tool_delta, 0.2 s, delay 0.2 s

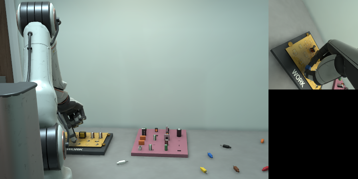R -278 527 1367, 33 94 -2, -13 7 99, 1, tips 32 47 177, 30 81 179, 8 57 91, -14 53 83, -30 54 77. Base. Camera 593, -1 23 97, 100 3 0

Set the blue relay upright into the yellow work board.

R499500501503522500499t500503499i500497499m500500500r499500500l501500500 B500500500
